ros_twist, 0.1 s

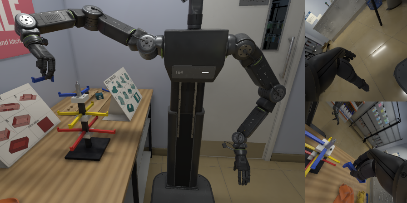R 305 -582 1206, 22 -12 -97, 30 95 -5, 7, tips 13 30 104, 18 50 106, 3 49 106, -8 34 55, -18 33 50. L 170 268 622, 0 0 -100, -100 0 0, 81, tips 13 10 103, 18 -89 104, 3 -90 105, -11 -90 102, -24 -88 86. Base. Camera 954 -106 1386, -91 -9 -39, -9 100 -2

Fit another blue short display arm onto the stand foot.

right_twist: {linear: {x: -0.029, y: 0.146, z: -0.108}, angular: {x: -0.09, y: -0.03, z: 0.60}}
right_gripper: {position: 0.000}
right_thumb: {thumb_x: 0.000, thumb_y: 0.000, thumb_z: 0.000}
right_index: {index_x: 0.000, index_y: 0.000, index_z: 0.000}
right_middle: {middle_x: 0.000, middle_y: 0.000, middle_z: 0.000}
right_ring: {ring_x: 0.000, ring_y: 0.000, ring_z: 0.000}
right_little: {little_x: 0.000, little_y: 0.000, little_z: 0.000}
left_twist: {linear: {x: 0.000, y: 0.000, z: 0.000}, angular: {x: 0.00, y: 0.00, z: 0.00}}
left_gripper: {position: 0.081}
left_thumb: {thumb_x: 0.000, thumb_y: 0.000, thumb_z: 0.000}
left_index: {index_x: 0.000, index_y: 0.000, index_z: 0.000}
left_middle: {middle_x: 0.000, middle_y: 0.000, middle_z: 0.000}
left_ring: {ring_x: 0.000, ring_y: 0.000, ring_z: 0.000}
left_little: {little_x: 0.000, little_y: 0.000, little_z: 0.000}
cmd_vel: {linear: {x: 0.000, y: 0.000}, angular: {z: 0.00}}
